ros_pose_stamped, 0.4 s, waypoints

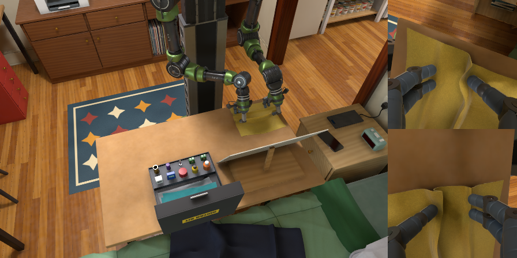R 361 52 22, -19 0 -98, -98 5 19, 42, tips 0 -29 144, 12 30 146, -12 30 146. L 368 231 22, -20 4 -98, 95 23 -19, 43, tips 0 29 145, 12 -30 146, -12 -30 146. Base. Camera 1300 -439 1198, -61 15 -77, 29 96 -4
right_pose: {position: {x: 0.3606, y: 0.0517, z: 0.0222}, orientation: {x: 0.685, y: -0.723, z: -0.066, w: 0.070}}
right_gripper: {position: 0.0418}
right_thumb: {thumb_x: 0.0000, thumb_y: -0.0290, thumb_z: 0.1443}
right_index: {index_x: 0.0115, index_y: 0.0297, index_z: 0.1456}
right_middle: {middle_x: -0.0115, middle_y: 0.0301, middle_z: 0.1455}
left_pose: {position: {x: 0.3678, y: 0.2314, z: 0.0225}, orientation: {x: -0.618, y: -0.779, z: 0.049, w: 0.092}}
left_gripper: {position: 0.0426}
left_thumb: {thumb_x: 0.0000, thumb_y: 0.0295, thumb_z: 0.1451}
left_index: {index_x: 0.0115, index_y: -0.0303, index_z: 0.1464}
left_middle: {middle_x: -0.0115, middle_y: -0.0301, middle_z: 0.1465}
base: {forward: 0.0000, left: 0.0000, turn_left: 0.000}

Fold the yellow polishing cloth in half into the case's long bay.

right_pose: {position: {x: 0.3671, y: 0.0515, z: 0.0205}, orientation: {x: 0.684, y: -0.723, z: -0.067, w: 0.071}}
right_gripper: {position: 0.0385}
right_thumb: {thumb_x: 0.0000, thumb_y: -0.0257, thumb_z: 0.1450}
right_index: {index_x: 0.0115, index_y: 0.0274, index_z: 0.1464}
right_middle: {middle_x: -0.0115, middle_y: 0.0279, middle_z: 0.1463}
left_pose: {position: {x: 0.3733, y: 0.2323, z: 0.0209}, orientation: {x: -0.619, y: -0.779, z: 0.049, w: 0.092}}
left_gripper: {position: 0.0264}
left_thumb: {thumb_x: 0.0000, thumb_y: 0.0188, thumb_z: 0.1420}
left_index: {index_x: 0.0115, index_y: -0.0218, index_z: 0.1445}
left_middle: {middle_x: -0.0115, middle_y: -0.0217, middle_z: 0.1447}
base: {forward: 0.0001, left: 0.0001, turn_left: 0.000}
